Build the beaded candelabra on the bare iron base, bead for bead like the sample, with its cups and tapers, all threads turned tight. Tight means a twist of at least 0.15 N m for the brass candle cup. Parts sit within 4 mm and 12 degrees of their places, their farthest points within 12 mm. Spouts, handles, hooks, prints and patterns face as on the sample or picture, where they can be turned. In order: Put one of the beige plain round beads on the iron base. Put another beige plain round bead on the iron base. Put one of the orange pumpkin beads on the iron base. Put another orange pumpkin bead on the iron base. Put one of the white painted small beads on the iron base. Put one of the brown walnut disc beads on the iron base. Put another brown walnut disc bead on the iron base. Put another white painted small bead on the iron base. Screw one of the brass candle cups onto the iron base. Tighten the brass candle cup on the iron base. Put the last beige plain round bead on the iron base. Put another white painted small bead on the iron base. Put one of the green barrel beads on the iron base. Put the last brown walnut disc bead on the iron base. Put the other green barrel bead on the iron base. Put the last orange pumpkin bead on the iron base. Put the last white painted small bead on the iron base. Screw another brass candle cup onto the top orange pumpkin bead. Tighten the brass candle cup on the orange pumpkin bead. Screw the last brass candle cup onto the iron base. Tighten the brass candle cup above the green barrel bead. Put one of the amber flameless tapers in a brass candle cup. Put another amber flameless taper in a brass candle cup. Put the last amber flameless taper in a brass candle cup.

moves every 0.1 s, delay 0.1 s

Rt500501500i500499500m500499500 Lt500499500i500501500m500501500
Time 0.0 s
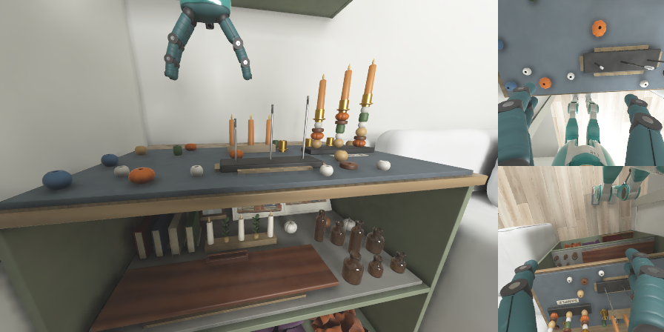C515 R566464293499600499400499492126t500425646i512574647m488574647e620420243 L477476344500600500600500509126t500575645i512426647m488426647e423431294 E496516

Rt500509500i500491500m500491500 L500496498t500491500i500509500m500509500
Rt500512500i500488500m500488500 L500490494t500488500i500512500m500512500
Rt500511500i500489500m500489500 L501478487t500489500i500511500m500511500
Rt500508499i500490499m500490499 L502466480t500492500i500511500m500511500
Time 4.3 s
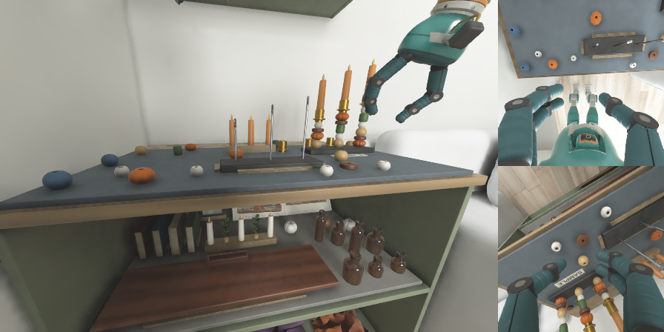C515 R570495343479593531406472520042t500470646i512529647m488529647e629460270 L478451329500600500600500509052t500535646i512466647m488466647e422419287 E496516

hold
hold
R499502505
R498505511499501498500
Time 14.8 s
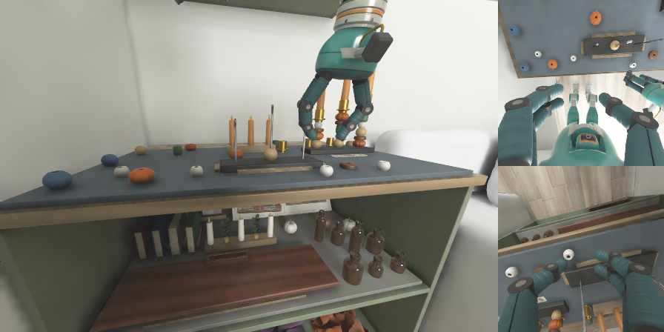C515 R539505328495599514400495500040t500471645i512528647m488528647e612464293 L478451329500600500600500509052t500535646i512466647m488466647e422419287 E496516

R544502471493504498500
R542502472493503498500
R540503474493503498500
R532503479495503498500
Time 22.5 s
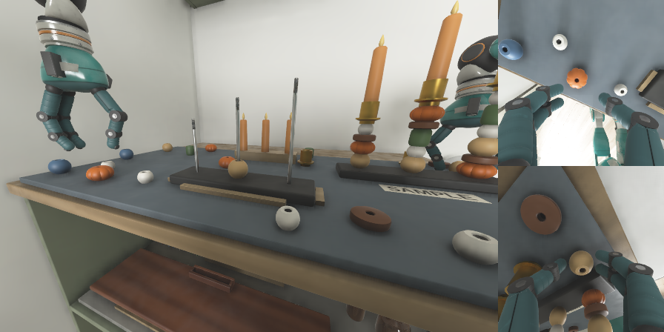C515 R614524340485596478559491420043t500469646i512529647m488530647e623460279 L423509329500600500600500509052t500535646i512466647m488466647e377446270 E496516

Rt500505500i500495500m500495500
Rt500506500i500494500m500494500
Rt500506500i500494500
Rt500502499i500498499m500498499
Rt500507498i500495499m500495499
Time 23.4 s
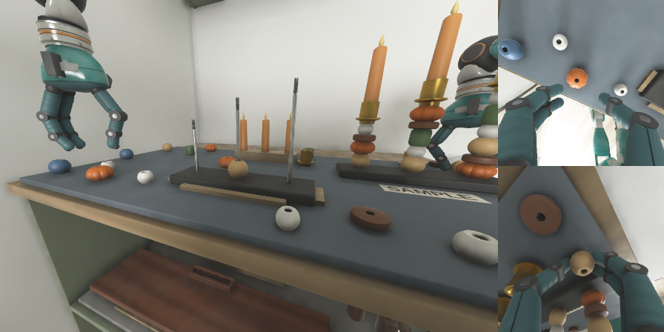C515 R614523340485596478559491420027t500478645i512522646m488522646e623460279 L423509329500600500600500509052t500535646i512466647m488466647e377446270 E496516

Rt500509497i500491497m500493498
Rt500508498i500492498
R500499500m500494499
R500493500
R500485500t500508498i500493499m500495499
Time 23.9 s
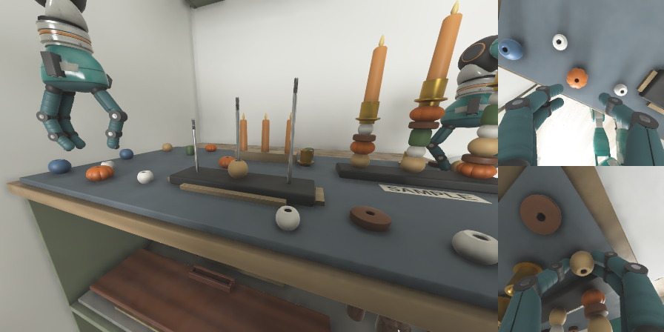C515 R614522340485596478559491420027t500478645i512522646m488522646e623459279 L423509329500600500600500509052t500535646i512466647m488466647e377446270 E496516

R503471502500497500500t500507498
R506459504500493500500i500494499m500496499
R508451506500490499500t500506498i500495498
R510450506500488499500t500505498m500497499
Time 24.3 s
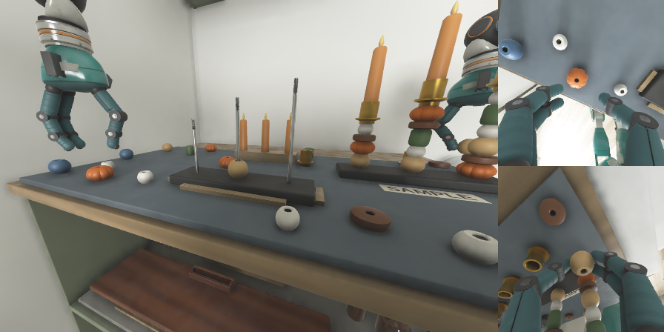C515 R616506342487596477566491425028t500477645i512522647m488522646e621455281 L423509329500600500600500509052t500535646i512466647m488466647e377446270 E496516

R509454506499488500500
R507462506499489500500e483479514
R504466506499490499500t500509497i500493498m500494498e481470511
R498464505500488499500t500513496i500490497m500491497e481467509
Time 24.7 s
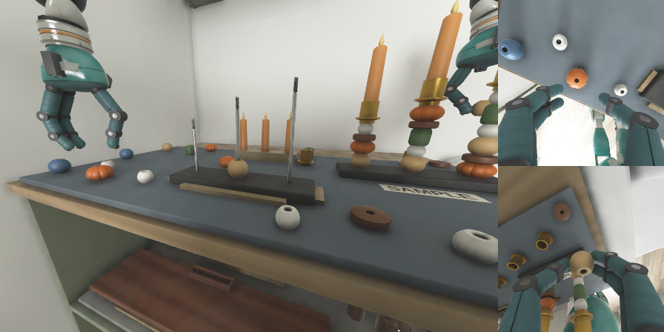C515 R619489344491596474577491437028t500477645i512522646m488522646e614446287 L423508329500600500600500509052t500535646i512466647m488466647e377446270 E496516

R490462505500486500500i500489497e477464509
R481463506499484500500t500511497i500490498m500492498e472464509
R469465506500483499500t500508498i500492498m500494499e474467507
R458471506500483499500i500493498e477474504
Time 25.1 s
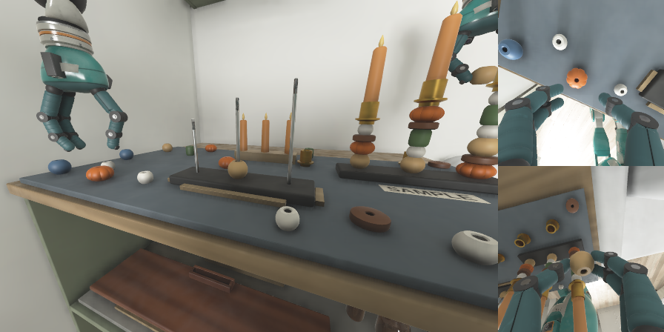C515 R611473347497596473590491457027t500478645i512522647m488521646e604432290 L423509329500600500600500509052t500535646i512466647m488466647e378446270 E496516

R452479505499483500500t500507498m500495499e479480504
R449485505499484500500t500506498i500494498e480485505
R447489505500485500500i500495499m500496499e481488506
R445492504500486500500t500505499m500497499e479491507
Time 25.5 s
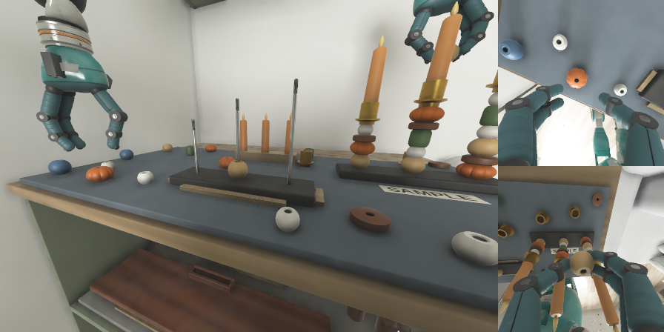C515 R589466349504596473598490480027t500477645i512522646m488521646e595425292 L423509329500600500600500509052t500535646i512466647m488466647e377446270 E496516

R444492504500486500500i500496499
R445494504500486500500
R445493504500486501500
R446494504500486501500m500497499
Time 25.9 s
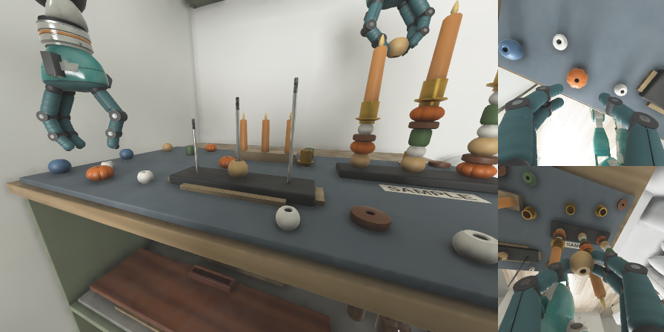C515 R565462350510596475600490501028t500477646i512522647m488522646e583422296 L423509329500600500600500509052t500535646i512466647m488466647e377446270 E496516

R446495503500486500500t500504499m500498499
R445497501500486500500i500496499e463495509
R444499500499486500500e461497507
R445501498500486500500e463499506
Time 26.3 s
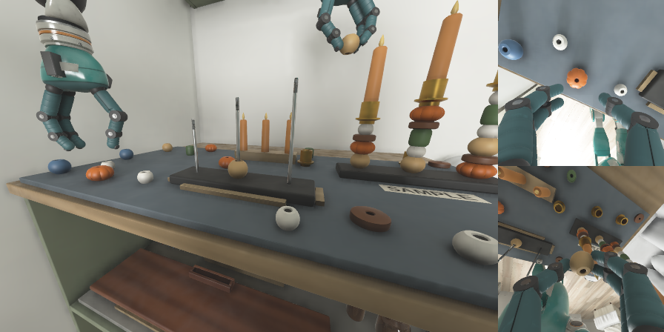C515 R542461351515596477597490522028t500477646i512522647m488522646e567420300 L423509329500600500600500509052t500535646i512466647m488466647e378446270 E496516

R446506495500485501500e467501504
R447509493500485501500t500505499m500497500
R447511490500485500500
R448514488500485500500t500505498
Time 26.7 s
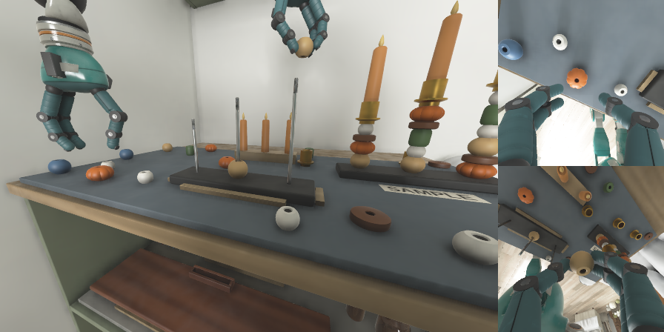C515 R519464347520596481590490543028t500477646i512522647m488522647e553421301 L423509329500600500600500509052t500535646i512466647m488466647e377446270 E496516

R449517486500485500500m500497499
R452520484500485501500t500504499i500497499m500498499
R454523482500485501500
R455525481500486500500t500505499i500496499m500497499e473506497
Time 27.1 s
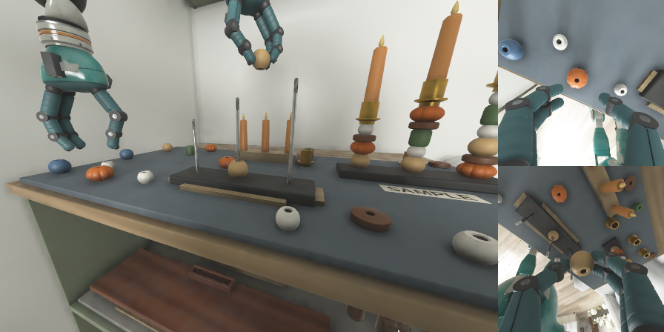C515 R497472340523596486577491563028t500477646i512523647m488522646e541424301 L423509329500600500600500509052t500535646i512466647m488466647e378446270 E496516

R456527480500486500500t500506498i500495499m500496499e472506496
R458526479500487500500
R461525481500488501500
R468520485500490501500t500505499
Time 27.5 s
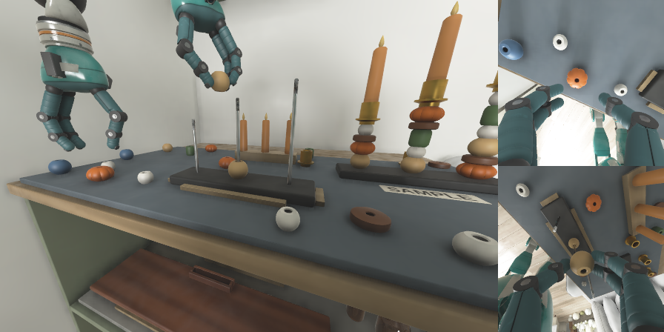C515 R479484332526596491564490577028t500477645i512523647m488522646e529428299 L423509329500600500600500509052t500535646i512466647m488466647e378446270 E496516

R478513489500493500500
R488507494500496500500
R496503498
hold
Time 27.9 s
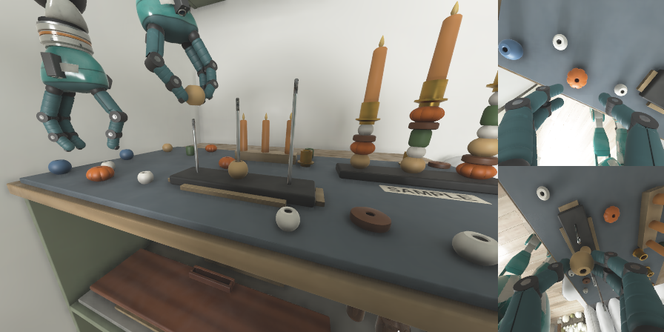C515 R473488328527596493558490581028t500477646i512522647m488522646e524430298 L423509329500600500600500509052t500535646i512466647m488466647e378446270 E496516

Rt500504499i500496499m500497500
R500500500
R498503502m500498499
R495507505t500503499i500497499m500498499
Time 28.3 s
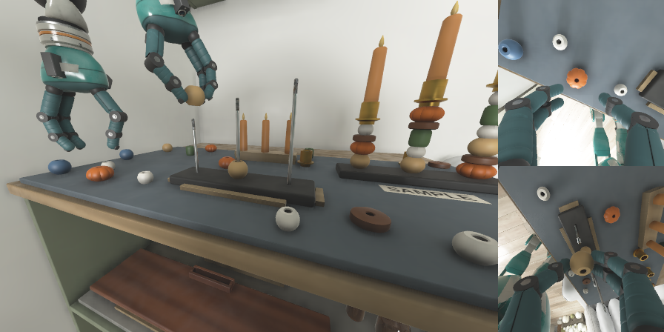C515 R473488329526596493558490581028t500477646i512522647m488522647e523431298 L423509329500600500600500509052t500535646i512466647m488466647e377446270 E496516

R494512506
R496515503
R499516501t500504498
R500518500t500505498i500496499m500497499
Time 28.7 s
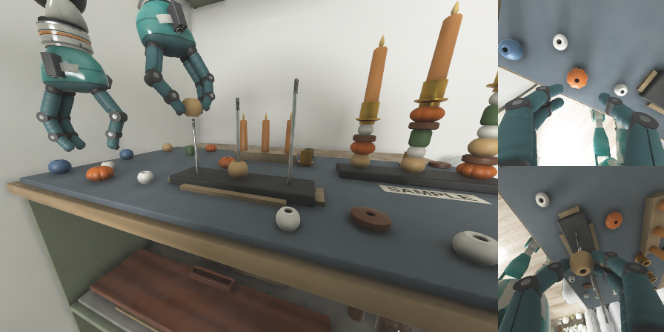C515 R471494330527596493558490581028t500477646i512523647m488522646e521435299 L423509329500600500600500509052t500535646i512466647m488466647e378446270 E496516

R500525499t500506498i500495499
R500535499499500501500t500508498i500493498m500495498
R500541500t500509498i500492498m500494499
R500542500e499517505
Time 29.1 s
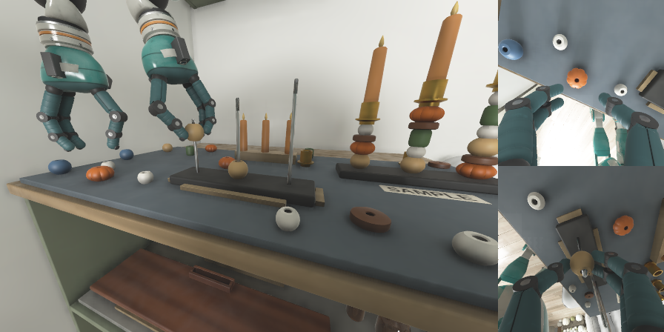C515 R471508330526596492558491581027t500478645i512522647m488522646e522441302 L423509329500600500600500509052t500535646i512466647m488466647e377446270 E496516

R500535500m500494499
R500523500i500493498
R500512500t500504499i500496499m500497499
Rt500499500i500499500m500500499
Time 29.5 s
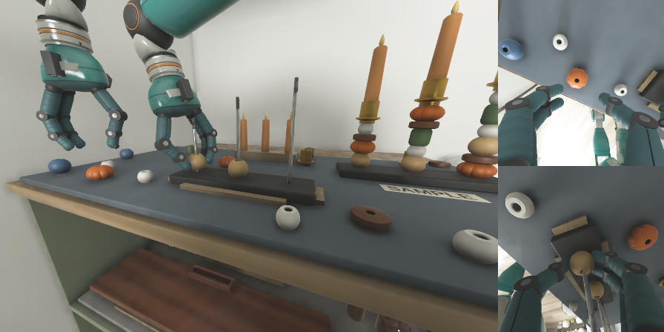C515 R471519330526596492558491581027t500478645i512522647m488522646e521445303 L423508329500600500600500509052t500535646i512466647m488466647e377446270 E496516

Rt500498500i500502500m500502500
Rt500497500i500503500m500503500
R500500500t500497500i500504500m500504501
Rt500496500i500504500m500504500
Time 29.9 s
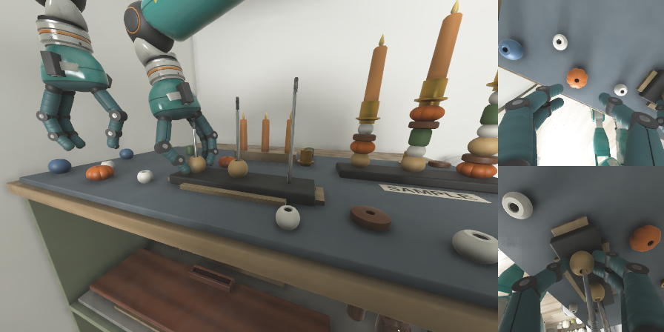C515 R471519330526596492558491581033t500474646i512525647m488524646e521446303 L423509329500600500600500509052t500535646i512466647m488466647e377446270 E496516

R500500500
Rm500502500
hold
Rt500499500
Rm500501500
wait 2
R500493500 L499502502
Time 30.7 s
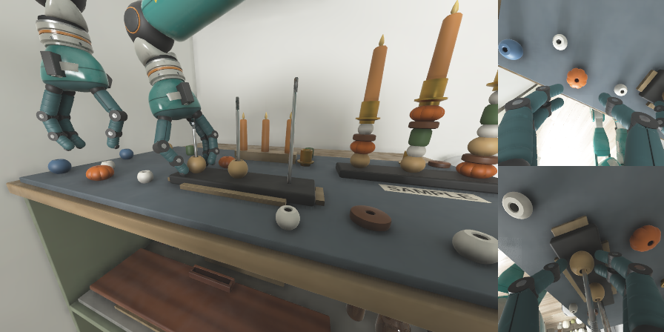C515 R471519330526596492558491581040t500471646i512528647m488528647e521446303 L423509329500600500600500509052t500535646i512466647m488466647e377446270 E496516

R500483500 L498504504
R500468500 L497505505499500499500
R501457500 L497504505
R504451499 L498502503500500500500
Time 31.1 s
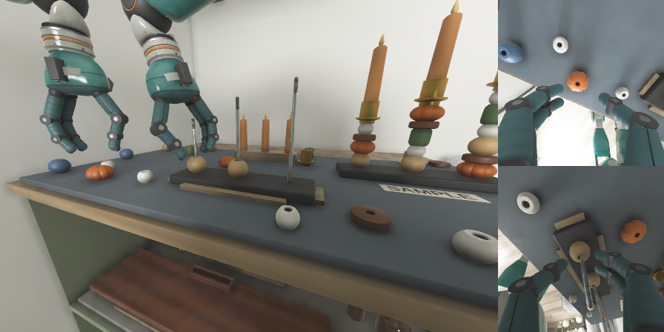C515 R471506330526596492558491581040t500471646i512528647m488528647e522439302 L422510331501600499600499509052t500535646i512466647m488466647e378447271 E496516

R511452497t500496500i500503500m500503500 L500501501
R525457494500500502500
R538464491501500503500t500497500m500503500e549463499
R547471489501500504500
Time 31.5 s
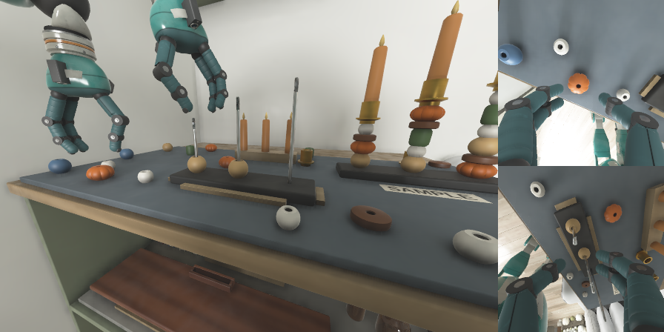C515 R481488328523597493558492581046t500468646i512531647m488531647e535426301 L422511331500600500600500509052t500535646i512466647m488466647e378447271 E496516

R551476487501500504500
R552480487501501504500
R553481487501501504500e561484487
R553484486501500503500e559488483
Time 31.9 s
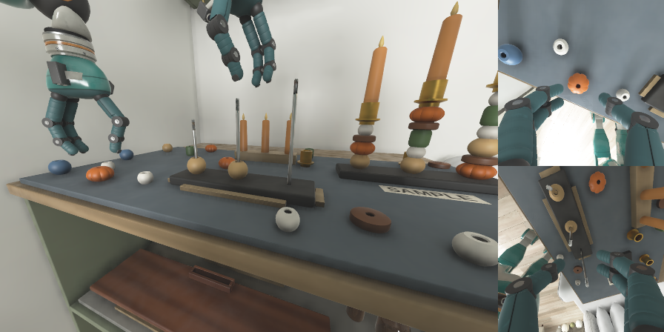C515 R503479323516599495559494580046t500468646i512531647m488531647e563417298 L422511331500600500600500509052t500535646i512466647m488466647e378447271 E496516

R553485486501500503500e559493481
R553486487501500504500
R554487487500500504500e559510481
R555489487500500503500e557516478
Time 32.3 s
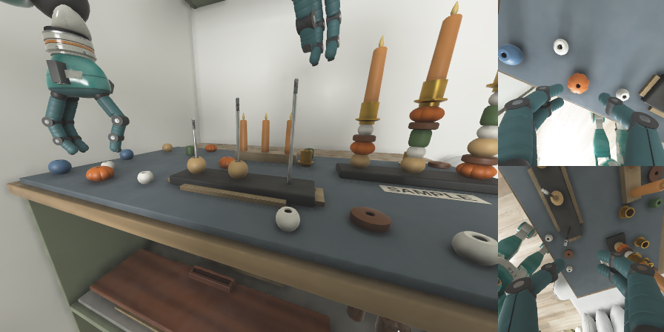C515 R526473317510599497559496580046t500468646i512531647m488531647e589417290 L422511331500600500600500509052t500535646i512466647m488466647e378447271 E496516

R555491487501501503500e553515472
R554492487501500504500e550515467
R554493487501500504500e547519465
R552496487501500503500e542525468
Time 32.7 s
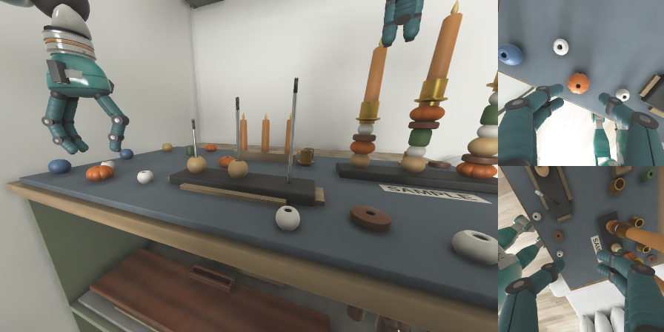C515 R550469312504600499560499580046t500468646i512531647m488531647e612424276 L422511331500600500600500509052t500535646i512466647m488466647e378447271 E496516

R548497488501500503500
R536499492
R522500495500500501500
R509500498
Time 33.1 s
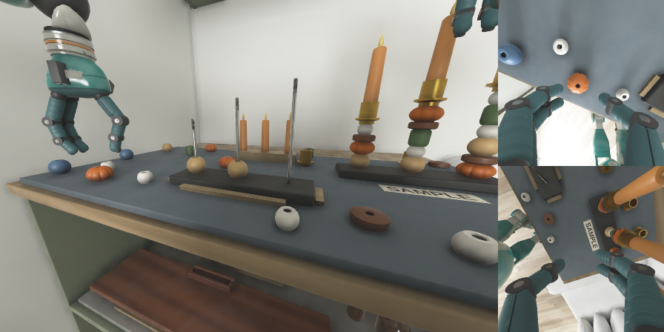C515 R566469308500600500560500580046t500468646i512531647m488531647e623433266 L422511331500600500600500509052t500535646i512466647m488466647e378447271 E496516

hold
hold
L499508501
L498517501
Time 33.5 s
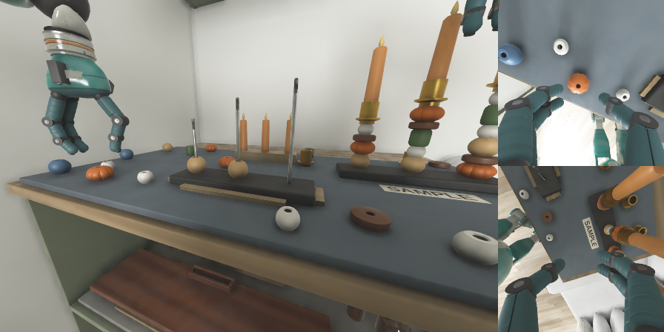C515 R567469308500600500560500580046t500468646i512531647m488531647e623433265 L422512331500600500600500509052t500535646i512466647m488466647e378447271 E496516

L497525501
L498528500
L499524500
L500516500
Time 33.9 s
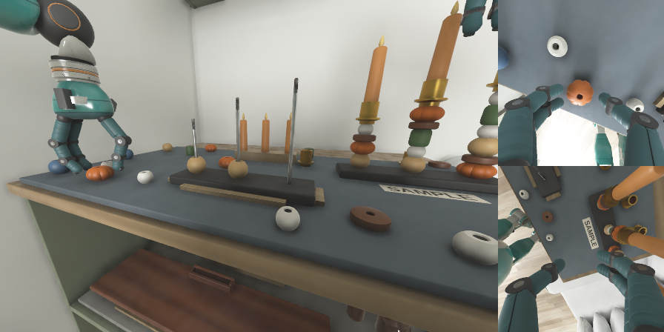C515 R567469308500600500560500580046t500468646i512531647m488531647e623433265 L421523331500600499600500509052t500535646i512466647m488466647e378452272 E496516

L500508500
hold
hold
Lt500495500i500504500m500504500
Lt500488500i500511500m500511500
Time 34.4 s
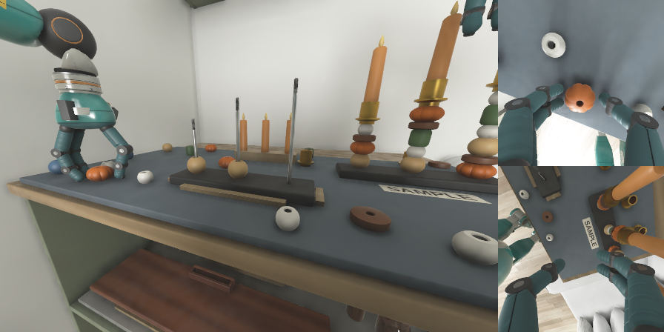C515 R567469308500600500560500580046t500468646i512531647m488531647e623433265 L421525331500600500600500509052t500535646i512466647m488466647e378452272 E496516

Lt500496499i500503499m500503499
Lt500493498i500506499m500506499
Lt500494498i500506499m500506499
hold
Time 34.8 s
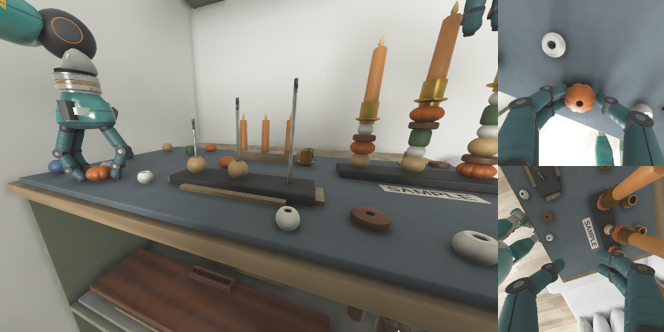C515 R567469308500600500560500580046t500468646i512531647m488531647e623433265 L421525331500600500600500509038t500527645i512472646m488473646e378452272 E496516

hold
Lt500494499
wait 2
L500493500
L501486500
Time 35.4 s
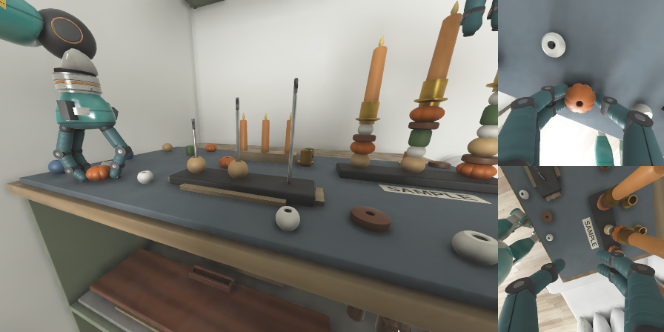C515 R567469308500600500560500580046t500468646i512531647m488531647e623433265 L421524331500600500600500509036t500527645i512473646m488474647e377452272 E496516

L504479500500499500500e502489499
L509476500500497500500
L522473499500493500500
L535472498500490501500
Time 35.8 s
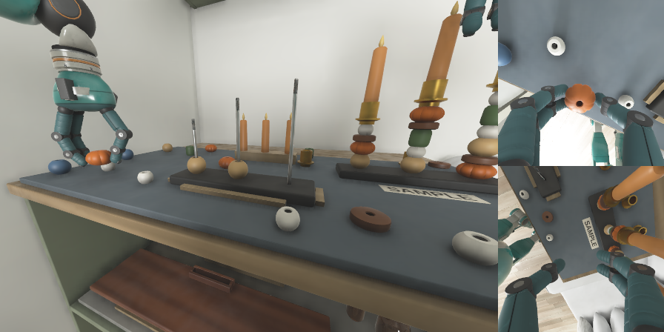C515 R567469308500600500560500580046t500468646i512531647m488531647e623433265 L425514331501600500599499514036t500527645i512473646m488474647e379448273 E496516

R501500500 L542470498500488501500
L544468499500487500500
L545468499500486500500e526482517
L545468498500486500500
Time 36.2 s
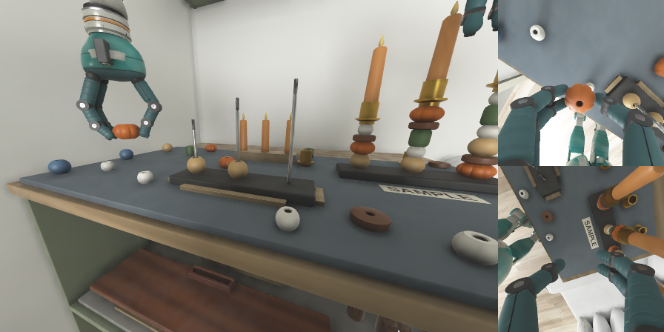C515 R567469308500600500560500580046t500468646i512531647m488531647e624433265 L444500331500600500594500533036t500527645i512473646m488474647e389442281 E496516

L545468498499487500500
L544468498499487500500
L542470499500487500500
L538473499501488500500
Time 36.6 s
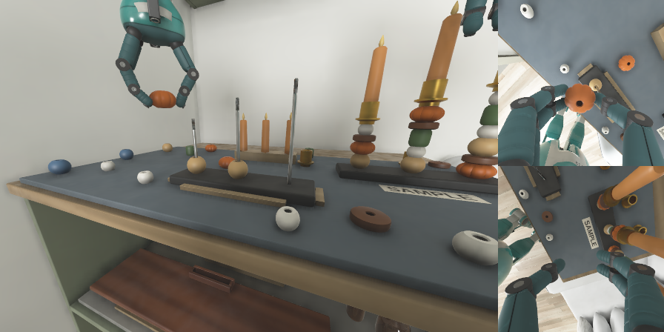C515 R567469308500600500560500580046t500468646i512531647m488531647e623433265 L463487330500600500586501551036t500527645i512473646m488474647e403434287 E496516

L528480499500491499500
L517487499500495499500
L508494500500498500500
L502498500e503495499
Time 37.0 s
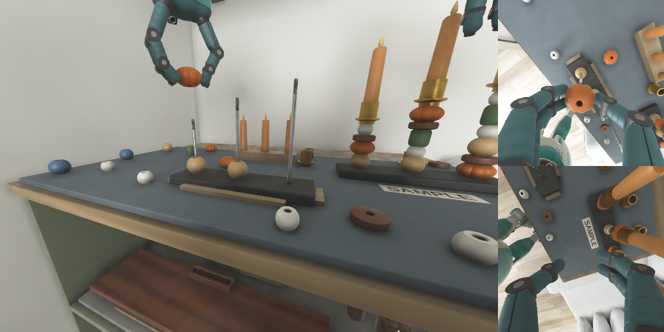C515 R567469308500600500560500580046t500468646i512531647m488531647e623433265 L472480330500600500581500559036t500527645i512473646m488474647e410431290 E496516

hold
hold
hold
hold
L500508501
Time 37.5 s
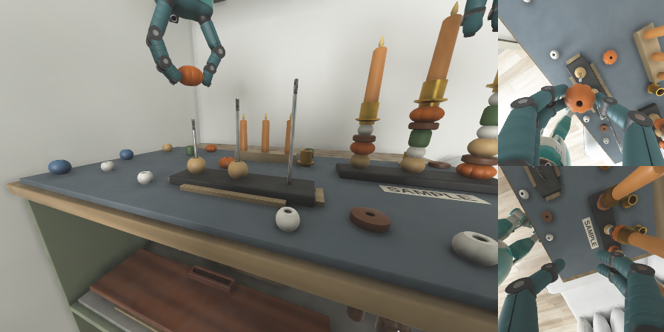C515 R567469308500600500560500580046t500468646i512531647m488531647e624433265 L472481330500600500581500558036t500527645i512473646m488474647e410430289 E496516

L499516501
L498526501
L498531502
L499528501
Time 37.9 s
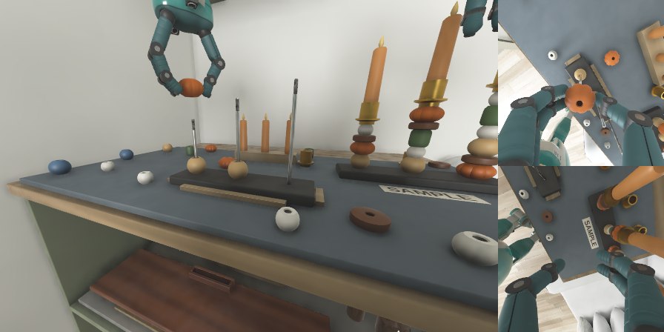C515 R567469308500600500560500580046t500468646i512531647m488531647e624433265 L471489331500600500581500558036t500527645i512473646m488474647e408435291 E496516

L500520500
L501519500
L500523500
L500532500
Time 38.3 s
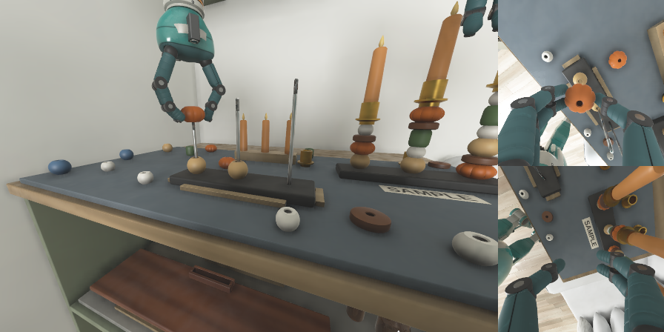C515 R567469308500600500560500580046t500468646i512531647m488531647e624433265 L471499331500600500581500558036t500527645i512473646m488474647e408439292 E496516

L500536500e499513504
L500530500
L500519500t500496499i500504499m500504499
L500508500t500499500i500501500m500501500
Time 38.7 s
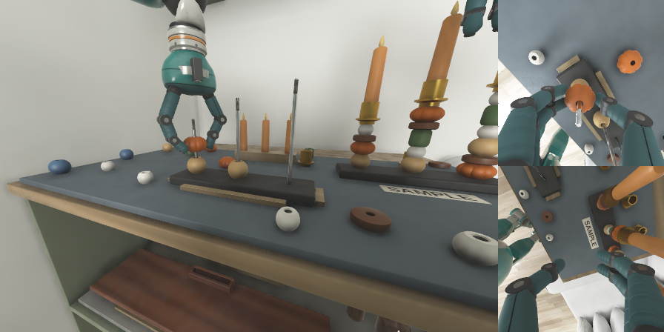C515 R567469308500600500560500580046t500468646i512531647m488531647e624433265 L471512331500600500581500558036t500527645i512473646m488474647e408444294 E496516

Lt500501500i500499500m500499500
Lt500502500i500497500m500497500
L500500500t500503500i500496500m500496500
Lt500504500i500495500m500495500
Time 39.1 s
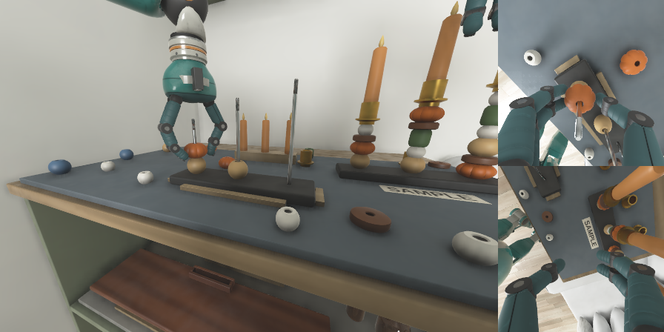C515 R567469308500600500560500580046t500468646i512531647m488531647e624433265 L471513331500600500581500558040t500529645i512471647m488472647e407444294 E496516

Lt500504500m500496500
Lt500504500m500497500
hold
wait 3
L498493502
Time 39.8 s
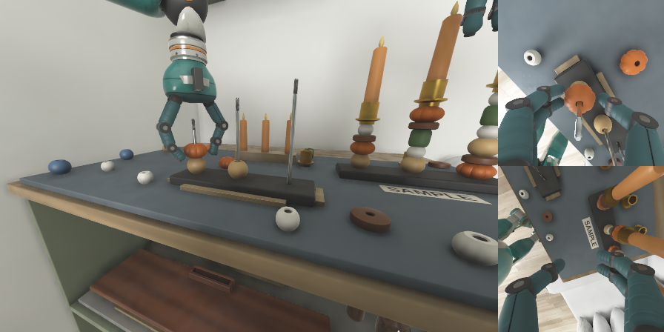C515 R567469308500600500560500580046t500468646i512531647m488531647e624433265 L471513331500600500581500558049t500534645i512468647m488468647e407444294 E496516

L496485505
L491476513
L487470521t500501500i500498500m500498500
L490475525499497499500
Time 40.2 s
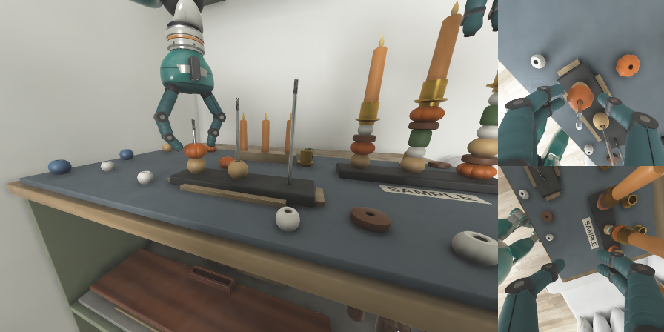C515 R567469308500600500560500580046t500468646i512531647m488531647e624433265 L468505335500600500581500558049t500534645i512468647m488468647e407441293 E496516

L497487525498492499500m500499500
L511502524496485498500
L523514523494479496500
L531522523493475495500
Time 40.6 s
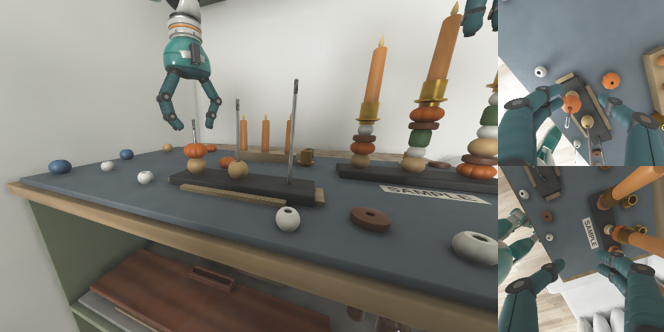C515 R567469308500600500560500580046t500468646i512531647m488531647e624433265 L470502345503600495571501571051t500534645i512466647m488466647e416444297 E496516

L532523523494474494500
L525518518496480495500
L515511511498487497500
L506505505499494498500
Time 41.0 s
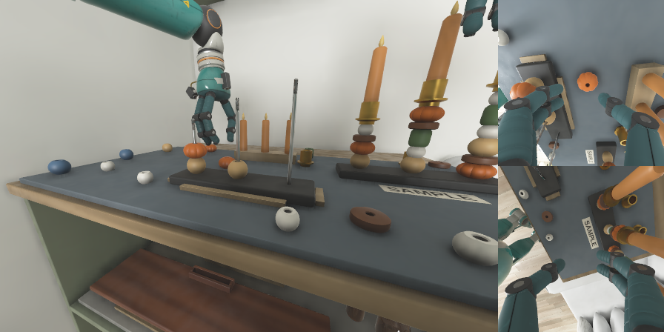C515 R567469308500600500560500580046t500468646i512531647m488531647e623433265 L481510354513599490545503589051t500534645i512466647m488466647e427451301 E496516

L502502502500498499500
hold
L500499500
hold
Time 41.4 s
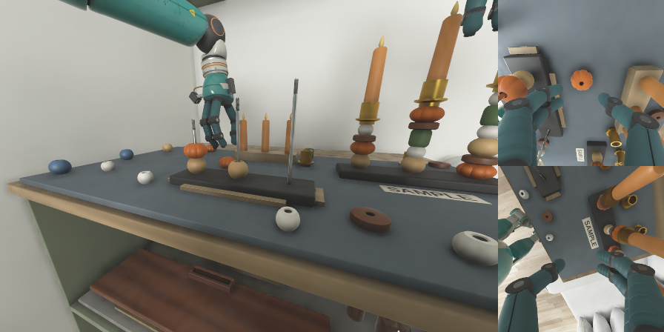C515 R567469308500600500560500580046t500468646i512531647m488531647e624433265 L482511355515598490541503591051t500534645i512466647m488466647e428452302 E496516

hold
L500508500
L499516501
L499525501
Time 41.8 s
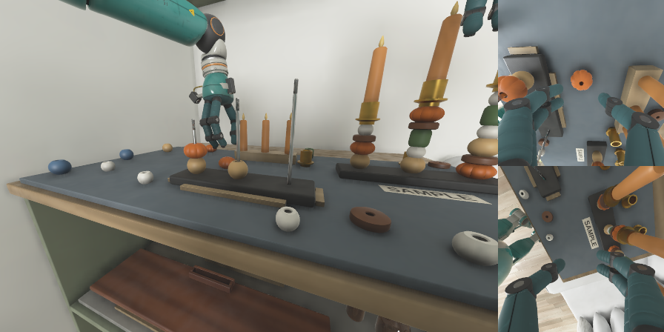C515 R567469308500600500560500580046t500468646i512531647m488531647e623433265 L482513355515598490541503591051t500534645i512466647m488466647e428453302 E496516

L499528501
L500524500
L500516499
L501507500
